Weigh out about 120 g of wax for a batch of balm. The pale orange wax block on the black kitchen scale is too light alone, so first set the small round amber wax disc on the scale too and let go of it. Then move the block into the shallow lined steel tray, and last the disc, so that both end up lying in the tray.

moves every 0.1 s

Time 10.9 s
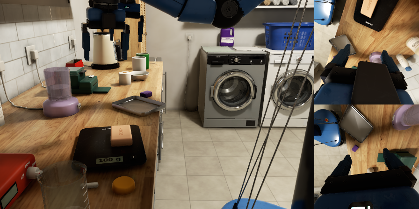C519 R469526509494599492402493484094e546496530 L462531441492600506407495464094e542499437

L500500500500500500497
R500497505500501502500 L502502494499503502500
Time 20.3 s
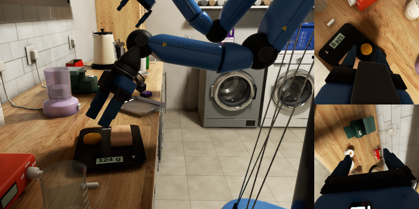C519 R466507555433574505427433512094e562520548 L459566413454581463433496574058e565525436

L515498506502469495508
L515498506500468496500
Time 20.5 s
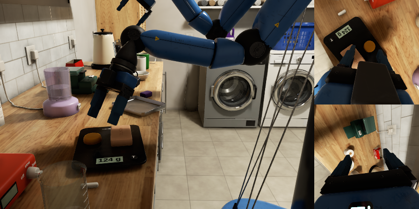C519 R466507555433574505427433512094e562520548 L462566414467583455417498556066e561523438

L516498505498468497500
L516498505496469498500
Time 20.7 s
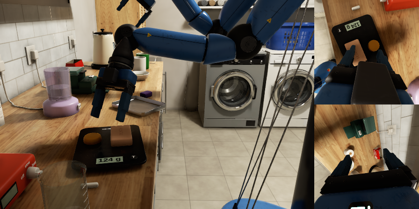C519 R466507555433574505427433512094e562520548 L465566415481583447406500534066e556519440

L515499506494471499504
L513498505493474501500
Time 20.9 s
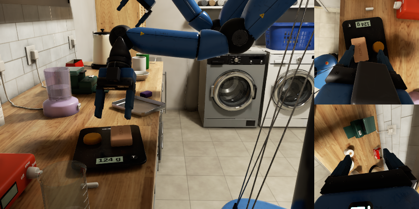C519 R466507555433574505427433512094e562520548 L469566416495580441401502512070e551515443

L511498504493479501500
L508499503494484501500
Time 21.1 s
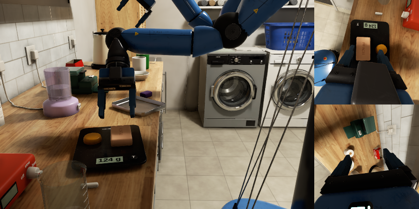C519 R466507555433574505427433512094e562520548 L471565417504577436400501495070e548512444

L505499502496489501500
L503499501498495500500
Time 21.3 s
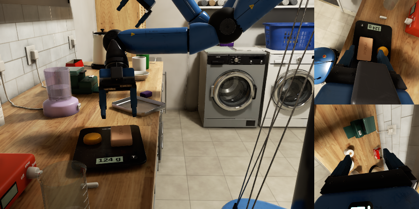C519 R466507555433574505427433512094e562520548 L472565418510575434401500486070e545509445

L501499500499499500500
hold
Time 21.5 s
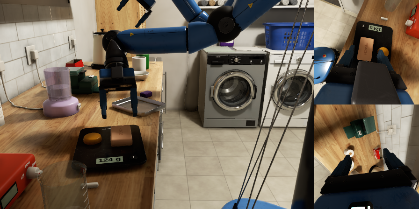C519 R466507555433574505427433512094e562520548 L472565418511574434401500484070e545508446

L501500500
hold
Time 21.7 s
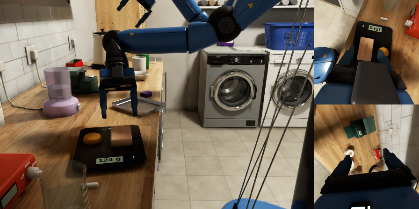C519 R466507555433574505427433512094e562520548 L473565418510574434401500485070e545509446

L500501499500500500497
L500504495
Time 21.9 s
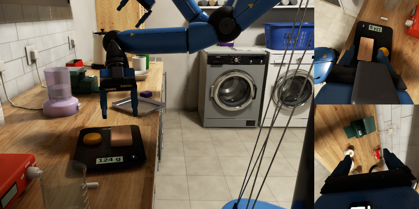C519 R466507555433574505427433512094e562520548 L473565418510574434401500485070e545509446

L501508490
L502513488
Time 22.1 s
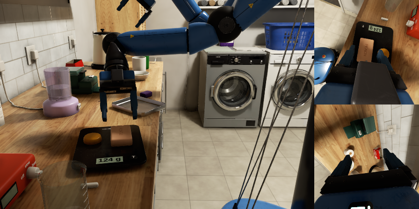C519 R466507555433574505427433512094e562520548 L473567416511574434401500484067e545509445

L502516488
L502515491
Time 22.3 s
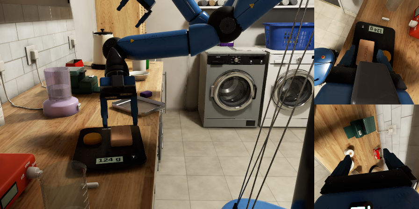C519 R466507555433574505427433512094e562520548 L473570414511574434401500484067e544509443

L501514495
L501512499501501500500
